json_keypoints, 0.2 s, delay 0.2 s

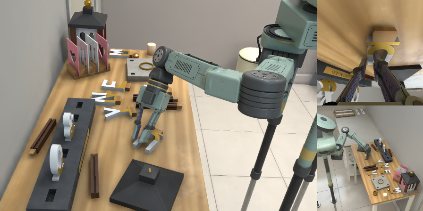R 649 131 831, 31 49 -82, -85 53 0, 19. Base. Camera 673 947 1489, -7 -83 -55, -100 4 7
{"arm": {"points": [612.1, 72.1, 928.5, 665.3, 120.6, 830.6, 632.6, 141.0, 830.5]}, "base": [0.0, 0.0, 0.000]}

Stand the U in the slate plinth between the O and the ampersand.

{"arm": {"points": [625.7, 95.8, 945.8, 664.1, 119.4, 832.9, 631.3, 139.8, 832.6]}}
